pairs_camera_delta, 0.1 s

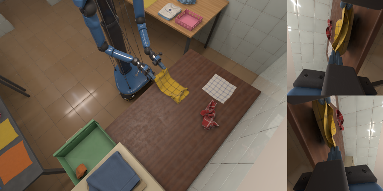R 91 -159 1321, 73 68 -8, 11 -23 -97, 2. L 189 -251 1354, 66 75 -10, -11 23 97, 2. Base. Camera 1232, -8 -42 -90

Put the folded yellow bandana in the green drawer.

R: position x=+4 y=-1 z=-14 rotation rx=+1.2 ry=-1.0 rz=+0.3 grip=+1 | L: position x=+4 y=-1 z=-13 rotation rx=+0.8 ry=-1.1 rz=+0.4 grip=+2 | base forward=+0 left=+0 turn_left=+0.0
